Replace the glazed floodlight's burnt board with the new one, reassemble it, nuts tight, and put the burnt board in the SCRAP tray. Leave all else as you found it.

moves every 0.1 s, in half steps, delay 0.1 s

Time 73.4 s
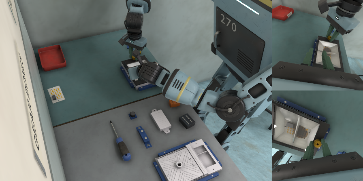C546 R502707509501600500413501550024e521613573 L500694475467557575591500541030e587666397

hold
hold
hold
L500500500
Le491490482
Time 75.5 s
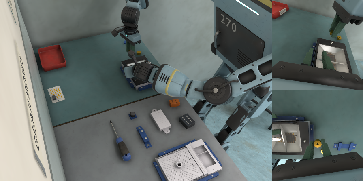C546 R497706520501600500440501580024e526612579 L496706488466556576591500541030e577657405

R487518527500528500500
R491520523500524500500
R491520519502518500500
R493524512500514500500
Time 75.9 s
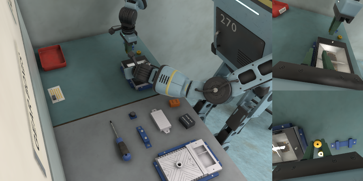C546 R494711526501600500459501591024e528613580 L496707488466556575591500541030e577657406

R496526506500508500500
R498524504500504500500
R500518500
hold
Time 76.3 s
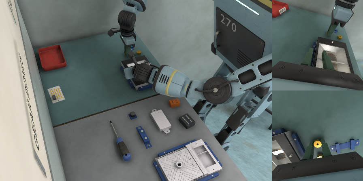C546 R493716527501600500466500594024e527615579 L496707488466556575591500541030e577657406

R500504500 L500500500
hold
hold
R500500500
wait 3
R500500500500500500520 L500500500500500500470
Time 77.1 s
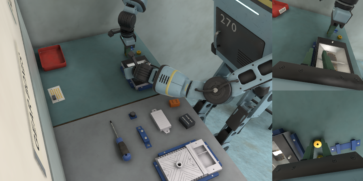C546 R493717527501600500466500594024e527615579 L496707488466556575591500541030e577657406

hold
hold
hold
R500498500 L504500504
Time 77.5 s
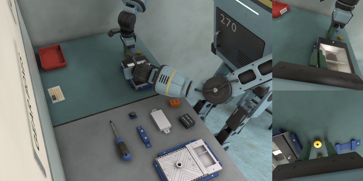C546 R493717527501600500466500594044e527615579 L495706488466556575591500541004e577657406

R500486500 L504486504
R502470498 L506466500
R507454488496500508500 L511450485
R515446475493498518500 L520444465
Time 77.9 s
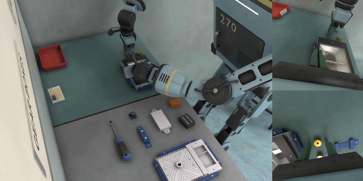C546 R493713527501600500466500594044e528614580 L495703488466556575591501541003e576657403

R520454463491498527500 L528452434
R522468455490498533500 L539470412
R523478451486498535500 L543482400
R525482451486498533500 L543486402
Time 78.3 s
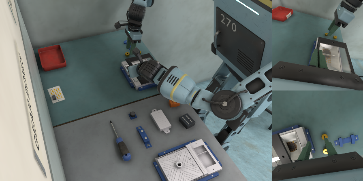C546 R497704520482598493464500593044e533611585 L502694474466556575591501541003e581656385

R525488451486498533500 L543488400
R523490451486498535500 L543490402
R525492451488498535500 L543492400500500500500
R525494451488498535500 L543494400
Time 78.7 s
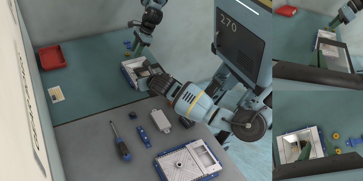C546 R503701509458589482463501593044e534614586 L512691453466556575591500541003e592656365

R525496451486498535500 L541496408
R525496453486498535500e480546467 L536496418
R524498455488498533500e480550463 L527498436
R520502459488498531500e484554463 L518498455
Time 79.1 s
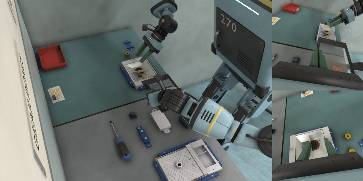C546 R509700498437573473462501592044e530623580 L521690432466556575591501541003e606654352

R516508471491498523500 L509500477
R511508479495498516500
R505504490
R502502496498500502500 L500500500
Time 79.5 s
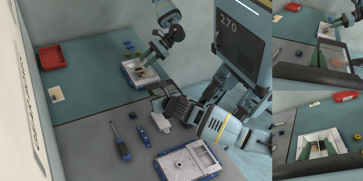C546 R512701491426559468460500592044e528633573 L523690426466556575591501541003e610653348

hold
R500502500
R500502500500500500478
R496508500
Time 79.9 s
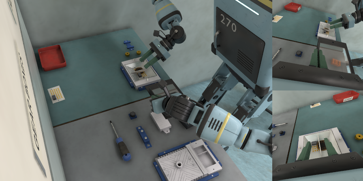C546 R513701491425558467460500592044e528634572 L523690426466556575591501541003e610653348

R490516499502498500500
R488526497
R492532496
R496532500
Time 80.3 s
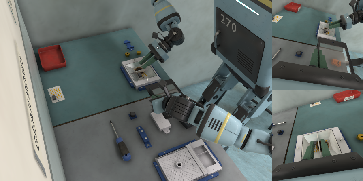C546 R511704490425558467459500591022e528635571 L523690426466556575591501541003e610653348

R498526500
R500520500
R500514500
R500506500
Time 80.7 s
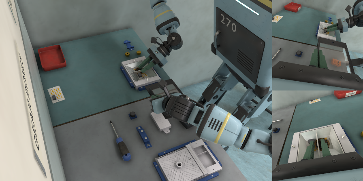C546 R510710490425558467459500591022e528638570 L523690426466556575591501541003e610653348

R500502500
hold
hold
R500500500500500500478
hold
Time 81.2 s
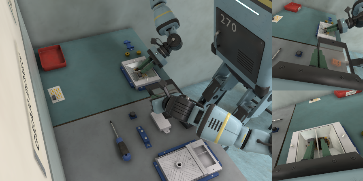C546 R510711490425558467459500591022e528638569 L523690426466556575591501541003e610653348

hold
hold
R500498500
R500484500
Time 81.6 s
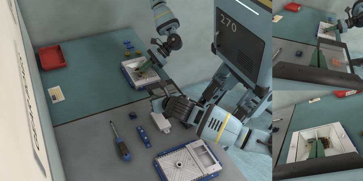C546 R510711490425558467459500591001e528638569 L523690426466556575591501541003e610653348

R498468498
R475462489
R451464481
R426474470e475476483
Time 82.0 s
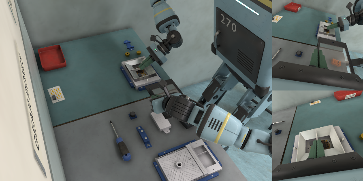C546 R508706489425558467460500591001e527636571 L523690426466556575591501541003e610653348

R410486461e468480470
R404498457e468490464
R404506459e472496459
R408512461e474502457
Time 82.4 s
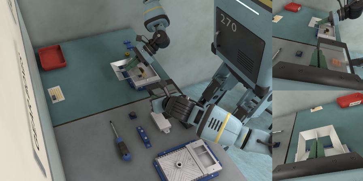C546 R490702481425558467460500591001e521632565 L523690426466556575591501541003e610653348

R414514463e478504457
R426524468e482510457
R441526475498502500500e486510461
R461532484
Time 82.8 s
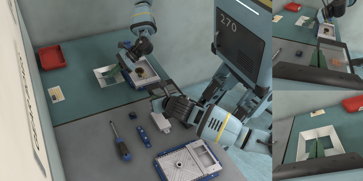C546 R471706473425558467460500591001e516633555 L523690426466556575591501541003e610653348

R479536491
R492530496
R498522500
R500512500
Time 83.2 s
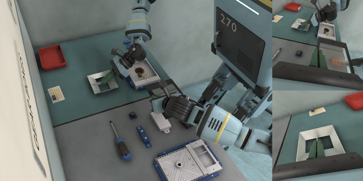C546 R465713470425558467460500592001e515636550 L523690426466556575591501541003e610653349

hold
hold
R502502500500498500534
hold
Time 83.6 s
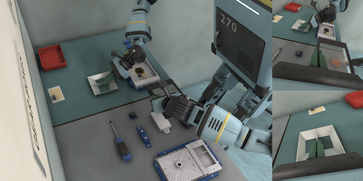C546 R465715470425558467460500592001e516637549 L523690426466556575591501541003e610653349

R500500500500500500500
hold
R500498500
R500486500
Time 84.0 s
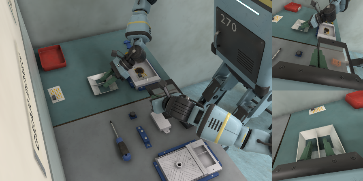C546 R465715470425558467460500592035e516637549 L523690426466556575591501541003e610653349

R502474502
R518464505
R539462512
R561468519
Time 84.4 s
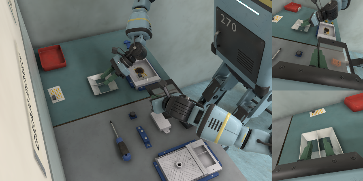C546 R466710470425558467460500592035e515635552 L523690426466556575591501541003e610653349

R579476524
R588482525
R590484525e516500527
R590488525
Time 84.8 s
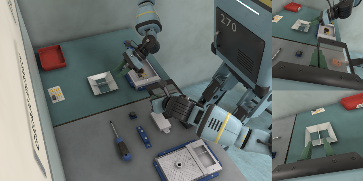C546 R483704476425558467460500592035e519633560 L523690426466556575591501541003e610653349

R585492523
R579494522
R569496520
R551496515
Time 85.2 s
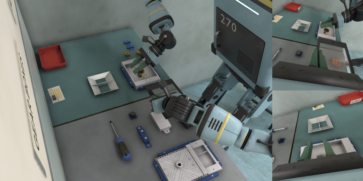C546 R502702481425558467460500592035e523635565 L523690426466556575591501541003e610653348

R535498510
R518500505
hold
hold
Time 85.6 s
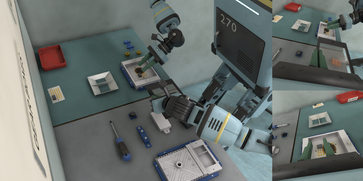C546 R510701484425558467460500592035e525637567 L523690426466556575591501541003e610653348

R494510496
R488518495500500498500
R488528495e493504486
R492532496502500500500
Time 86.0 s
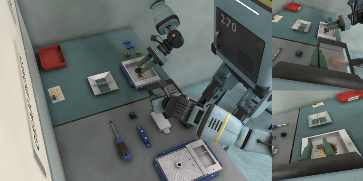C546 R509703483426558467460500592035e525637566 L523690426466556575591501541003e610653348

R496530498
R500526500
R500520500
R500514500
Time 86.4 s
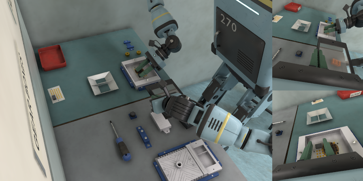C546 R508710483426558468460500592035e524640563 L523690426466556575591501541003e610653349

R500508500
hold
hold
hold
R500500500500500500464
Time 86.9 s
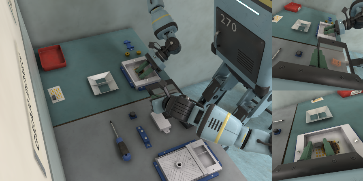C546 R508712483426558468460500592035e525641563 L523690426466556575591501541003e610653349

hold
hold
hold
R500490500
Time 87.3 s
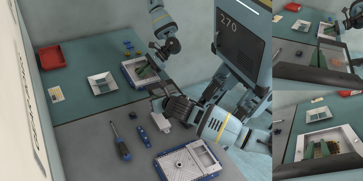C546 R508712483426558468460500592021e525641563 L523690426466556575591501541003e610653349

R500476500
R488462503
R468454510500502500500
R443454515
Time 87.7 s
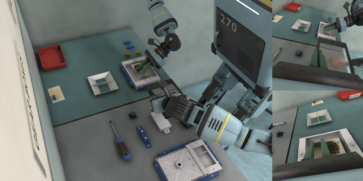C546 R506705483426559468460500592020e524638565 L523690426466556575591501541003e610653349

R421460518500504500500
R409464521
R407470523500504500500e495456518
R403472525500506500500e495460512
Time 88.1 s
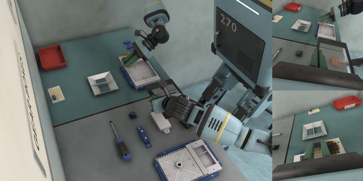C546 R488697487425558470463500593020e524628570 L523690426466556575591501541003e610653349

R403474525500506500500e497468510
R403474523e496474506
R405478523500504500500e494478500
R403476523500506502500
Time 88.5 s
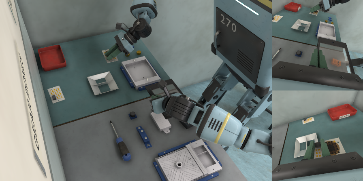C546 R466692492424559472466500594020e523621573 L523690426466556575591500541003e610653348

R405478523
R405482525500504500500
R403478525500506500500
R403480523
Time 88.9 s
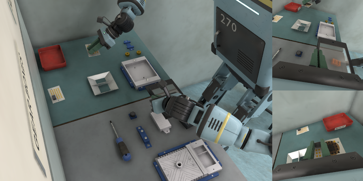C546 R445687497422558475470500595020e520618571 L523690426466556575591501541003e610653349

R403480523500504500500
R403480525500506500500
R403482525500506500500
R407486523500504500500
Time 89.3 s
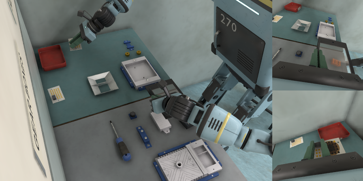C546 R423683502422558478473500596020e515615564 L523690426466556575591501541003e610653349

R407486523500504500500
R417486521500504500500e468484434
R429488518500504500500e470484432
R445488515502504502500
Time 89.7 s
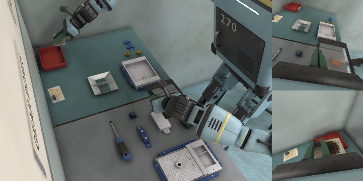C546 R403679507421558480475501597020e509613551 L523690426466556575591501541003e610653349

R461492512
R474494507500502500500e492504468
Re497506488
R498502502
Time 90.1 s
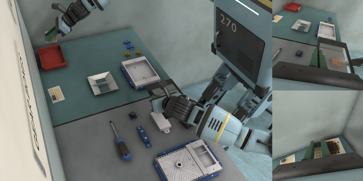C546 R395678508421558481477500597020e505612540 L523690426466556575591501541003e610653348

hold
hold
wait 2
R502502500 L500498500
R502508500 L500496500
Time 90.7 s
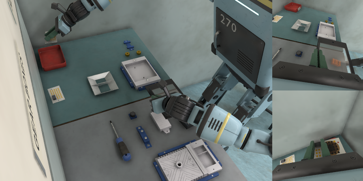C546 R395678508421558481477500597020e505612540 L523690426466556575591501541003e610653348

R502518502e499520510 Le498506494
R502526502e497530518 L500498500e495514488
R502534502502500498500e495536520 L500498500e493522484
R498524500e495534520 Le491524484
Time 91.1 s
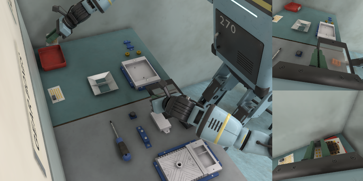C546 R396683509421558481477500597020e505616541 L523690426466556575591500541003e609655347

R500530500e495540522 Le489528483
R498532500e495544522 Le489532483
R498534500e495546520 Le487534483
R498532500e497546520 L500496500e487534485
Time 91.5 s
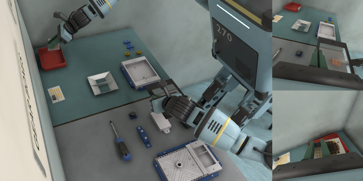C546 R396690509421559482477499597020e504625546 L523690426466556575591500541003e607661344

R500532500e499546518 Le487532487
R500532500498500502500e499544514 L500498500e487530489
R498528498e499542510 Le487528491
R498528500e498540508 Le490526493
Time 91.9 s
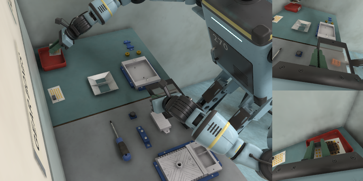C546 R396698509421558482477500597020e503635550 L523689426466556575591500541003e605668341

R498524500e500534508 L500500500e492522494
R500518500e500530506 Le492516496
R500512500e502522506 L500502502e494512496
R500506500e502516504 L500502500e496506498
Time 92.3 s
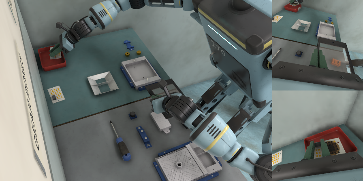C546 R396703508421558481477500597020e503643551 L523690426466556575591500541003e603673339

R500502500500500502500 L502502500
R500500500
hold
hold
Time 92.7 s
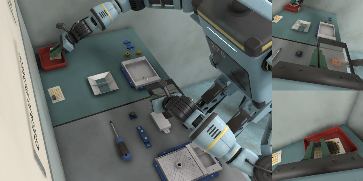C546 R395703509420557481477500597020e504645552 L523690426466556575591501541003e602674339

hold
R488508501500500498500
R476514503
R476524501500500498500
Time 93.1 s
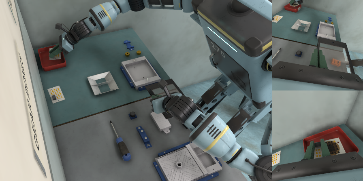C546 R394704509421558481477500597020e503646551 L523690426466556575591501541003e602674339

R484534501
R492534502
R498532502
R500524500
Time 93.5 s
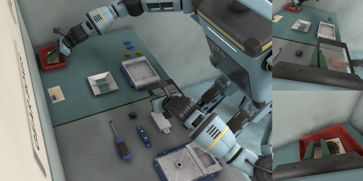C546 R391711509421559481477500597020e501648544 L523690426466556575591501541003e602674339

R500516500
R500508500
hold
hold
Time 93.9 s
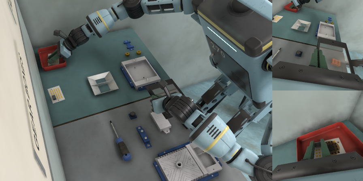C546 R390714509421558481477500597020e501651542 L523690426466556575591501541003e602674339

R502504500498500498515
hold
hold
R500500500500500500500
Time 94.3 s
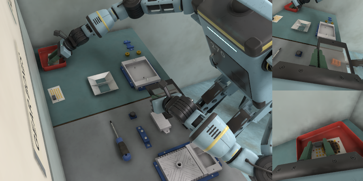C546 R391714509421559481477501597035e501651542 L523690426466556575591500541003e602674339

R500492500
R500476500
R503462488500498500500
R514456461500496500500
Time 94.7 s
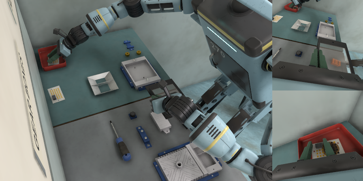C546 R391711509421559481477501597035e501649543 L523690426466556575591500541003e602674339

R520460435500492500500
R527470414500490500500
R531480402500490502500
R533488398500488502500
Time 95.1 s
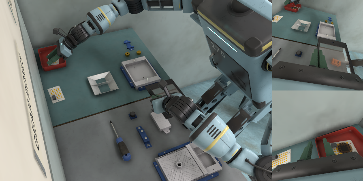C546 R396703493422558476471501596035e501646545 L523690426466556575591500541003e602674339

R533492398500488500500
R533494400500488500500
R535498398500488500500
R535502398500488500500
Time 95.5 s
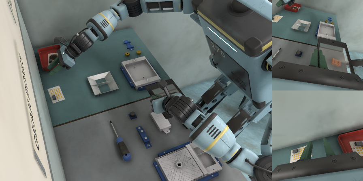C546 R403701471425558469462500593035e499647539 L523690426466556575591500541003e602674339

R531504404500488500500
R529506414500490500500
R524510433500492500500
R515514453500494500500
